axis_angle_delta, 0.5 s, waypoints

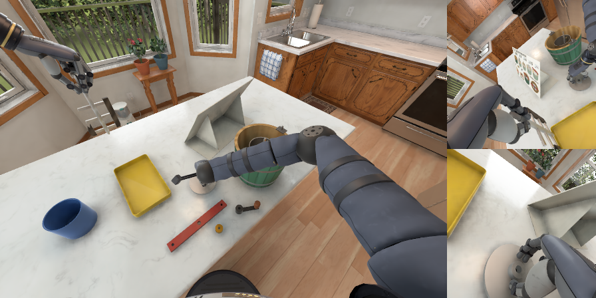R 523 77 33, 0 0 -100, 97 26 0, 40, tips 15 19 124, 23 75 125, 6 75 125, -10 40 66, -21 39 59. L 595 391 427, 0 0 -100, -60 80 0, 1, tips 16 -37 124, 24 -51 126, 7 -56 125, -10 -43 56, -22 -42 51. Base. Head -2 48. Camera 129 -3 664, 67 -2 -74, -4 -100 0

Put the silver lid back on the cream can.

right position: 0.0 0.0 -0.7; rotation: 0.61 -0.73 -0.31 0.1; gripper: 2.7; thumb: 0.0 0.5 0.0; index: 0.0 -0.8 0.0; middle: 0.0 -1.0 0.0; ring: 0.0 0.0 -0.1; little: 0.0 0.0 -0.1
left position: 0.0 0.0 0.0; gripper: 0.0; thumb: -0.1 -1.4 -0.5; index: -0.1 0.3 -0.1; middle: -0.1 1.2 -0.7; ring: 0.0 0.1 0.0; little: 0.0 0.0 0.0
